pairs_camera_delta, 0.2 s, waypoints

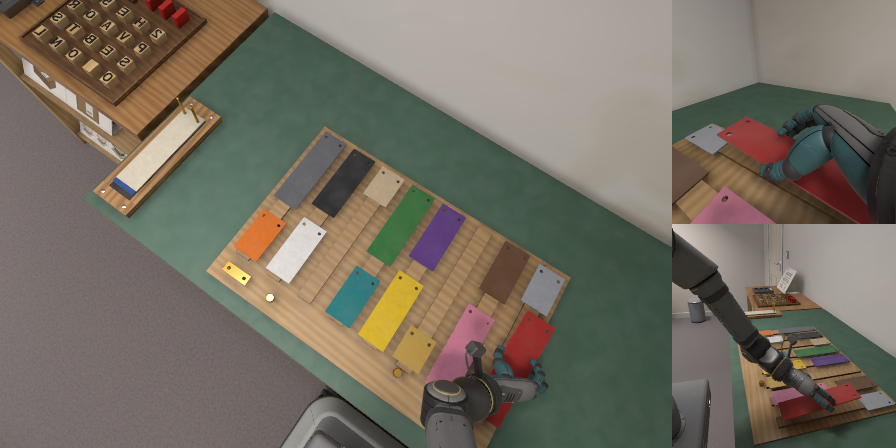R 326 243 759, 37 -33 87, 89 41 -22, 49, tips 13 8 105, 18 65 106, 3 74 106. Base. Camera 1702, 4 -34 -94

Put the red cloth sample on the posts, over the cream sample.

position x=-5 y=-25 z=-58 rotation rx=-0.5 ry=-0.1 rz=+0.0 grip=-15 thumb thumb_x=+0 thumb_y=+6 thumb_z=+0 index index_x=+0 index_y=-1 index_z=+0 middle middle_x=+0 middle_y=-7 middle_z=+0
